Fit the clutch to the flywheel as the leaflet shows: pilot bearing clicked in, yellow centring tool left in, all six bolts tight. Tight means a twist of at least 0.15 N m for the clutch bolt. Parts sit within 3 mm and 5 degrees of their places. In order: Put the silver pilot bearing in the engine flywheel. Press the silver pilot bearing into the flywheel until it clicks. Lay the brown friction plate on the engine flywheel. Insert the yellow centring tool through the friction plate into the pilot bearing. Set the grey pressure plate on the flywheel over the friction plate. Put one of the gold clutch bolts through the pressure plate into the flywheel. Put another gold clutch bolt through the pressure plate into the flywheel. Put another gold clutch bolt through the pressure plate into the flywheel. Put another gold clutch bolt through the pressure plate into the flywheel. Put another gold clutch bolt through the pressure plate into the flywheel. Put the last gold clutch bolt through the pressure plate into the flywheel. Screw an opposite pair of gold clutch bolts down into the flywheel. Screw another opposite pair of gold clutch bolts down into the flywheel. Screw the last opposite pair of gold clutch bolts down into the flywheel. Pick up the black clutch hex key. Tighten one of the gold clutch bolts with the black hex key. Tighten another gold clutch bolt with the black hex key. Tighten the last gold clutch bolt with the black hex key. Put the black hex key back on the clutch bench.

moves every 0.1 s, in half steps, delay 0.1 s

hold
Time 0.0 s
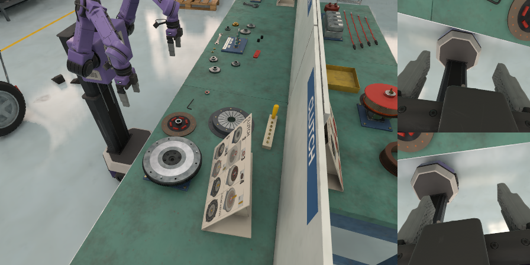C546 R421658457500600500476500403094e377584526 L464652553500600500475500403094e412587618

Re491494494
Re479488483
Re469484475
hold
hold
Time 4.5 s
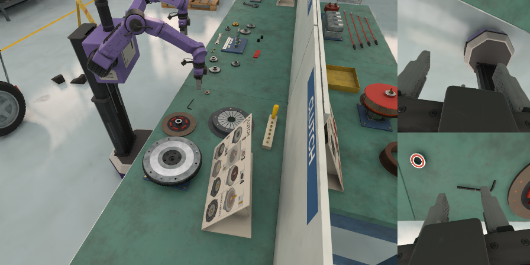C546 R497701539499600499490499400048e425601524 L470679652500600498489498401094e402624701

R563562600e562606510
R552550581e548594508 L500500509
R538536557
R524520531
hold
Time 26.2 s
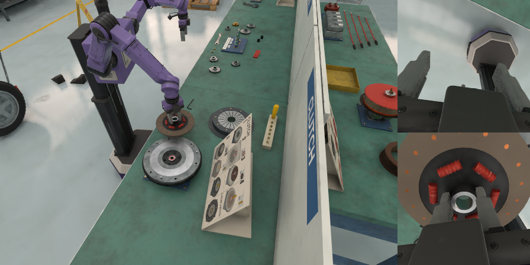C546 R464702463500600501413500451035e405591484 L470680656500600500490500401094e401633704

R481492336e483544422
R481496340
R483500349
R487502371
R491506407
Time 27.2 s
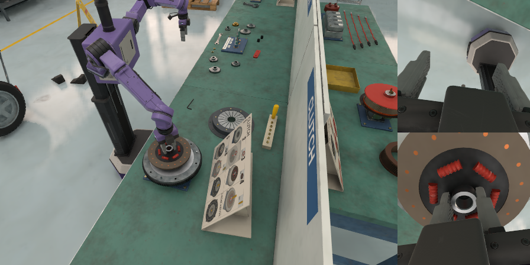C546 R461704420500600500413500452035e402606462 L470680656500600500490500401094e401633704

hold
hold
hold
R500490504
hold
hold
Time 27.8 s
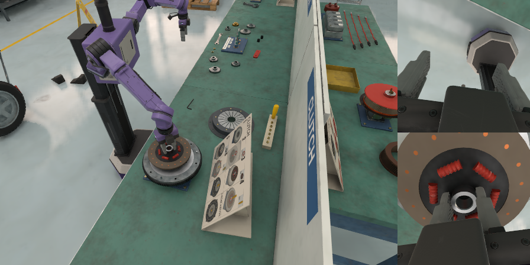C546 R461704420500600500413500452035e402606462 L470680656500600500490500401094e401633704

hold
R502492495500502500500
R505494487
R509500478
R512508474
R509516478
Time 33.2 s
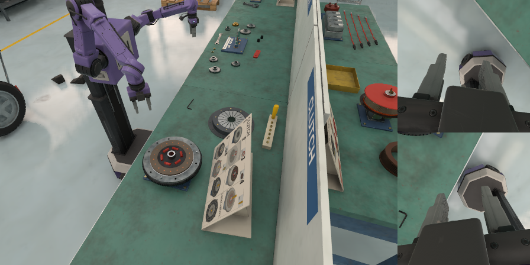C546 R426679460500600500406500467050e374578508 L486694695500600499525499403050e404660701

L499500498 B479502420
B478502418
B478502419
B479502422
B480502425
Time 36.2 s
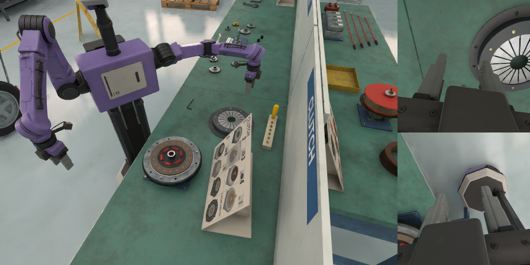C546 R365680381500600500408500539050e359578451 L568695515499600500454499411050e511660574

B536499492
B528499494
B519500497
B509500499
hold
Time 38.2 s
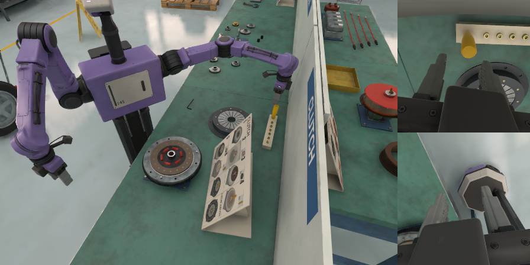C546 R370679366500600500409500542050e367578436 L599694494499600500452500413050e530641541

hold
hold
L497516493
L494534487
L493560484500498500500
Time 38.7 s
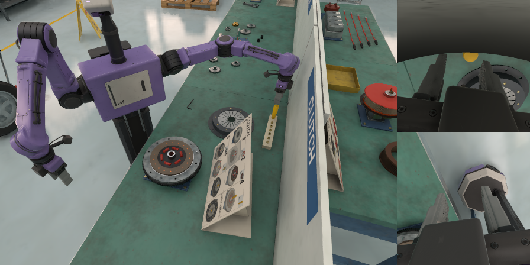C546 R370679366500600500409500542050e367578436 L600695494500600500452500413050e530641540

L495574485
L496566489
L499548496
L498526498
hold
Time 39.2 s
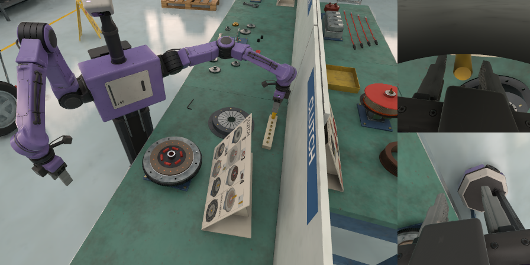C546 R370679366500600500409500542050e367578436 L599707491500600500452500412050e531642538

hold
L500500500
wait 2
L500500500500500500460
L500500500500500500460
L500500500500500500460
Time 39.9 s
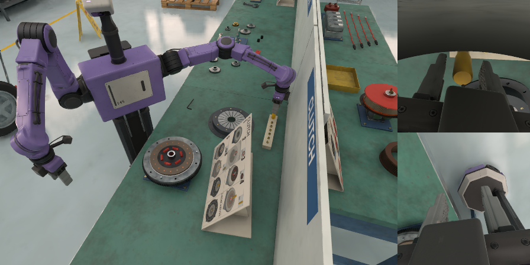C546 R370679366500600500409500542050e367578436 L599709491500600500452500412050e531642538

L500500500500500500475
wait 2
L500494500
L498484500
L488468498
L469450490
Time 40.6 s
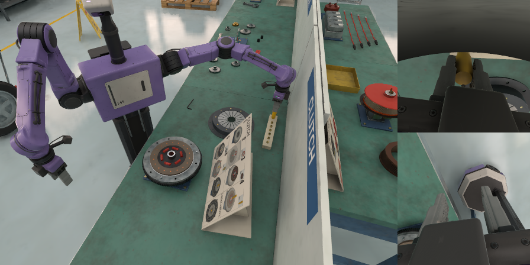C546 R370679366500600500409500542050e367578436 L599707491500600500452500412025e531642538

L437446480
L400452468
L373464461
L358470454
L353476451
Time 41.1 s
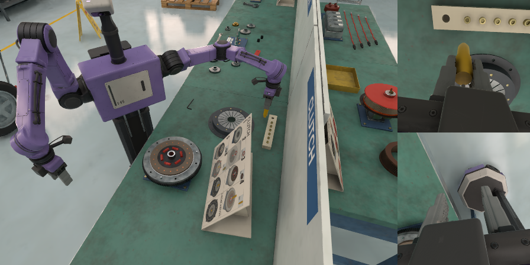C546 R370679366500600500409500542050e367578436 L582698485501600500452500412025e528650547

L349478448
L349478446
L348478444
L350478443
L351480441500500502500
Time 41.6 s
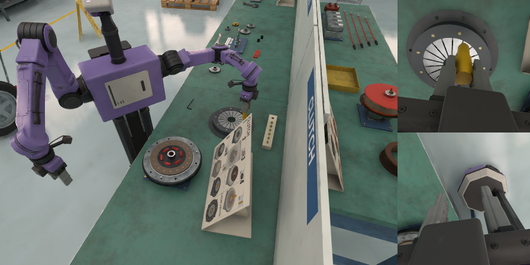C546 R370679366500600500409500542050e367578436 L552693473501600500452501412025e525656551

L351480437
L352480433
L355480427
L360480422
L361480416
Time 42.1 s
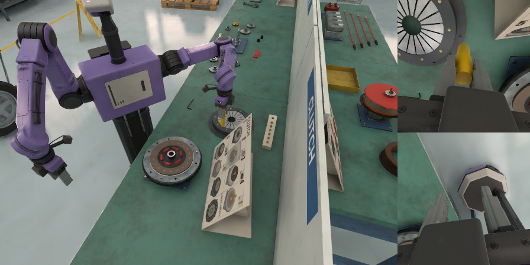C546 R370679366500600500409500542050e367578436 L522689458501600500453501412025e529643543

L364480413e497388379
L364480411e484398371
L365482409e471410364
L365482407e458420359
L368484405e446432359
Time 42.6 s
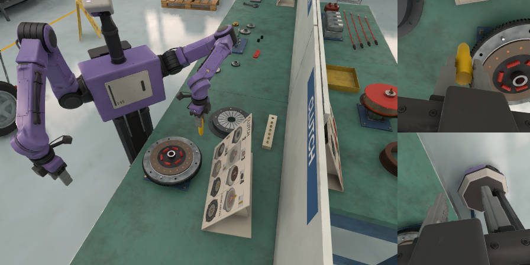C546 R370679366500600500409500542050e367578436 L495684439501600501453501412025e529619518

L370486406e437446364
L373490406e429460370
L389494420e434474389
L414496437e445486418
L445498459e465494448
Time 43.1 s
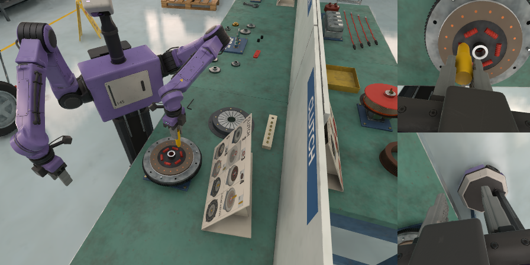C546 R370680366500600500409500542050e367578436 L470682420501600501452501412025e516607490

L471500480
hold
hold
hold
hold
L497506495
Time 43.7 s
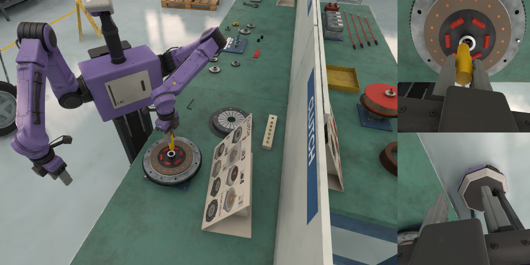C546 R370679366500600500409500542050e367578436 L465682416500600500452500412025e512606483

L493516493
L491532492500502500500
L489544492
L491552492
L495552495e502524478
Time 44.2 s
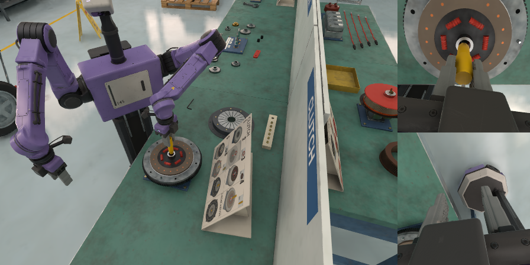C546 R370679366500600500409500542050e367578436 L463687415500600500452500412025e511608480

L498550498
L500544500500500502500
L500534500
L500522500
L498514500
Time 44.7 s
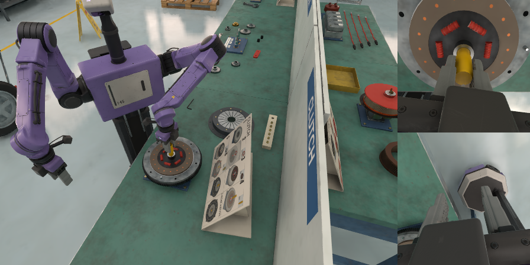C546 R370679366500600500409500542050e367578436 L463696414500600500452500412025e511612477

L498506500
hold
hold
R500500500500500500460 L498504500500500500519
R500500500500500500460
R500500500500500500465
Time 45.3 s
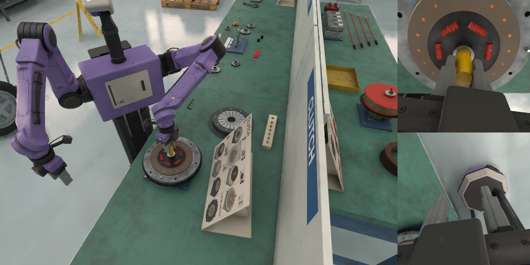C546 R370679366500600500409500542035e367578436 L463697415500600500452500412027e511612476

hold
R500500500
hold
R510496500500498500500 L500492500
R526492501498494498500e510502510 L500482500
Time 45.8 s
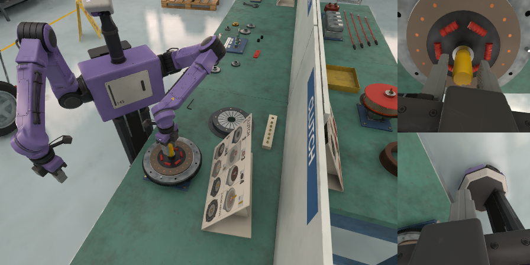C546 R370679366500600500409500542000e367578436 L463698414500600500452500413044e511612476

R558480505499486496500e532502523 L507458497500504502500
R596468510497476493500e558506536 L519428496497512504500
R630458513496470491500e575510543 L543404486495530505500
R650454517496464489500e579516546 L572392477490550508500
R660452517496462487500e570518540 L596392468488566510500
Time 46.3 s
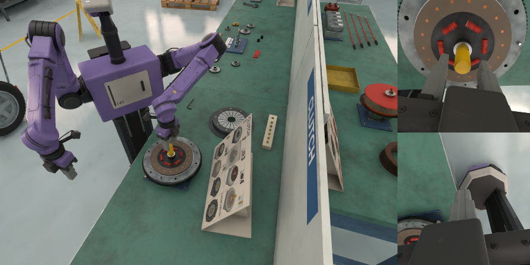C546 R384675368503600499405503531000e375579441 L466687413499600499446498416044e513610481

R662450517499462485500e551516530 L611394462487578514500
R662450517499462484500e517506507 L617398462489584514500
R662450517501460484500e480494478 L617402462491584517500
R659450519501460486500e460490452 L602416467493574515500
R653452517501462486500e460496435 L578436474496556511500
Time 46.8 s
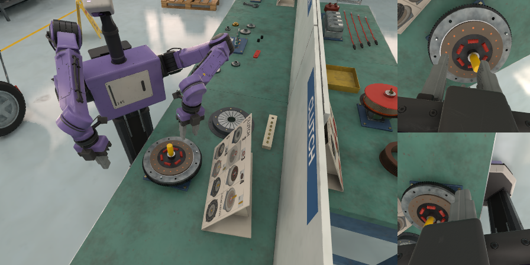C546 R417665372512599499401512504000e384581446 L488665407487599494411485457044e522616489

R632456513501468486500e479504441 L548462485498536508500
R602464510500476488500e496510456 L524480492
R566476507500486492500e505508474
R534486504 L502498500500502500500
hold
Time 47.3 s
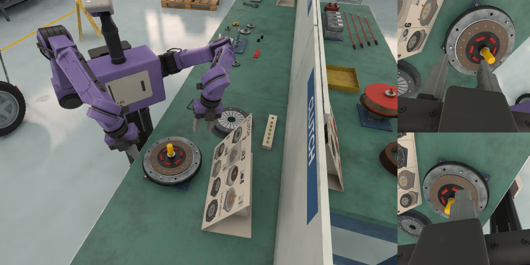C546 R443656375519598503403520483000e380582436 L499656404479598496404479482044e522618487

R502498500500498498500
R500500500
hold
hold
B500500505
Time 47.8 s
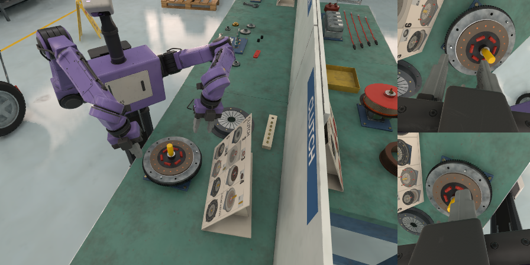C546 R445656375520598504404521482000e380582435 L499656404479598496404479482044e522618487

B500500514
B500500525
R504500501 B500500535
L503500503 B500500545
R503500503 B500500553
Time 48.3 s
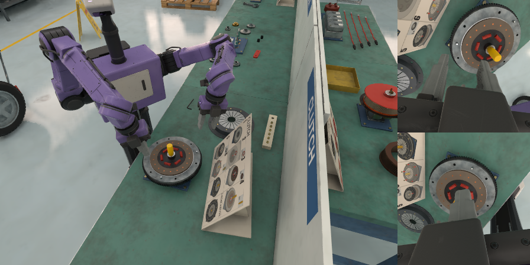C546 R455656379520598506406521474000e387582433 L506656412480598495406479474044e522618500

B500500560
R501498503 L501498503 B500500567
B500500573
B500500577
R501500503 L501500503 B500500579
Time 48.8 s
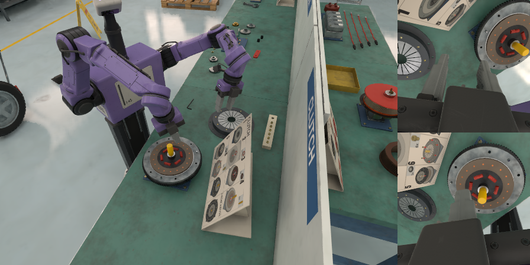C546 R479656394518598510414521454000e400582432 L523656437481598491413479455044e520618524

B500500581
B500500582
B500500581
B500500578
B500500575
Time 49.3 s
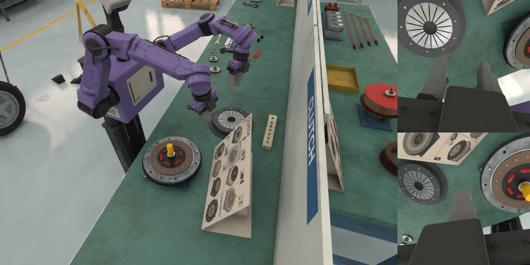C546 R507656422515598515431521431000e420582435 L536656476485598485431479431044e508618558

B500500570
B500500564
B500500557
B500500549
R498500497 L498500497 B500500540
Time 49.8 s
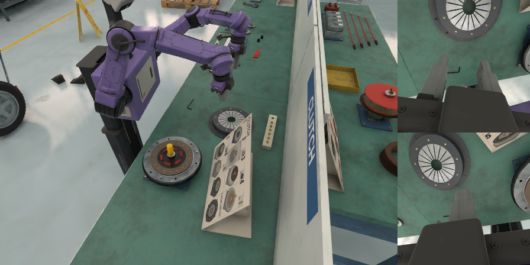C546 R524656454510598518452521415000e438582444 L537656514489598482452479415044e487618586

B500500530
B500500520
L500498496 B500500509
R500500496
hold
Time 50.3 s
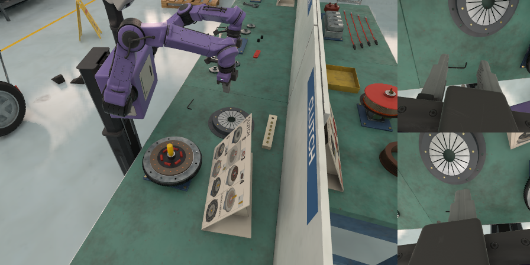C546 R527656464509598519459521411000e441582446 L536656525491598481459479411044e481618592

L501500497
hold
hold
R499518498 L505514498500500500460
R498544495 L510534493500500500460
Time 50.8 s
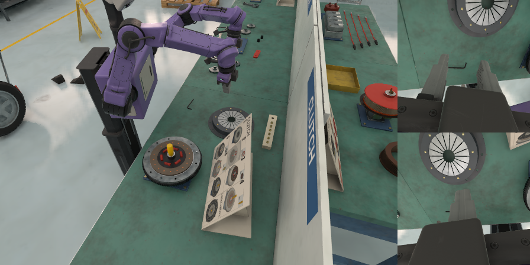C546 R527656464509598519459521411000e441582446 L536656524491598481459479411044e481618591

R498586490500502500500 L522566486500502500465
R499620487500504500500 L533594481
R498648486 L542616476e532554479
R497660484500504500500 L545626473e534562473
R496662486 L545630473e534568469
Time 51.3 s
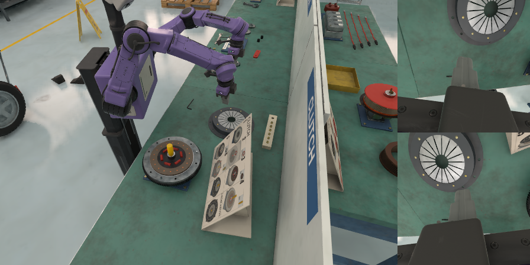C546 R527674462509598519458521412000e446585446 L541670521490598481458479412000e485623588

R495654489 L544630471499502498500
R497624493499502498500 L543628474
R497590497 L541620475
R499550498 L533598481
R498522501 L524568485e514542469
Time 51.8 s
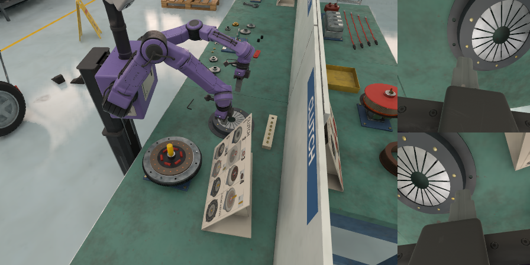C546 R526703460509598519456521412000e459593445 L550697516490598481457479412000e492637580

L512538492
hold
hold
hold
L502500499500502500500
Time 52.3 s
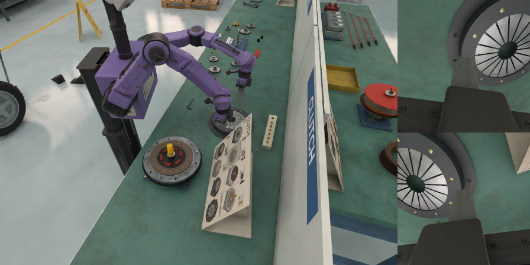C546 R526706460510598519456521413000e460594445 L553706514491598481457479412000e493642577

hold
hold
hold
R510506498496490502500 L488506503504490498500
R522516496493478503500 L477514508507476497500
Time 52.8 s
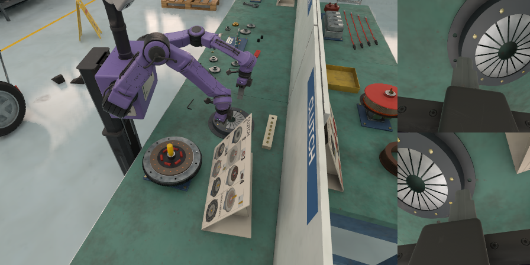C546 R526706460510598519456521413000e460594445 L553706514490598481456479413000e494642576

R545530493485456507500 L458528515513456494500
R561542490481440507500 L443542520519440493500
R573554486477430506500 L431552523524430495500e486474533
R573560486477430502500e563590504 L429560524523430498500e490478518
R558564491480444500500e551582501 L444562517519446498500e497492503
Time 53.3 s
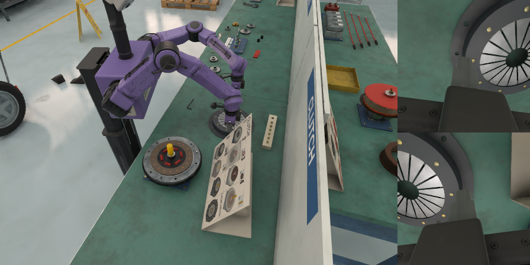C546 R536712458501599510485510402000e470605447 L545712516499599490485490402000e491637583

R538564496488462499500e538568500 L463562510511464499500
R520554500 L479552503507480501500
R509540500497492499500 L489540501
R503522505 L496524495
R500510509 L500510491
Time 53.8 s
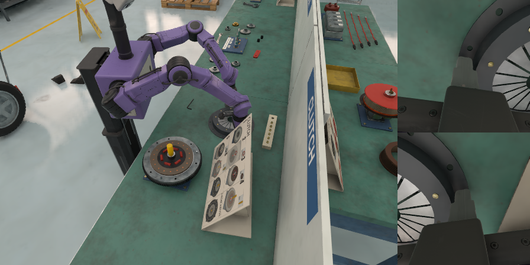C546 R544724458499600502512502401000e478619447 L537724519500600499512499401000e491638582

R498502514 L502502486
R498500519e497498503 L501500482
R498500519e499498498 L501498482
R499498516e499498494 L501500484
Re500500496
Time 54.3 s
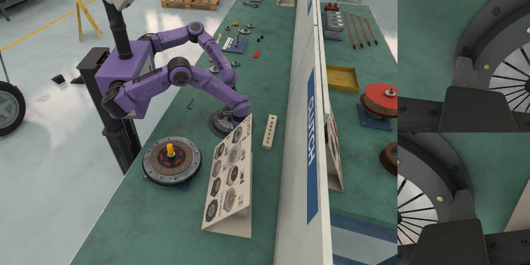C546 R543726459499600500512501401000e478620448 L537726517500600500513500401000e492638580

hold
L501500484
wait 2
R499500518 L501500482
R498498519 L501498482
R498494521 L502496479
R499490522 L501490478
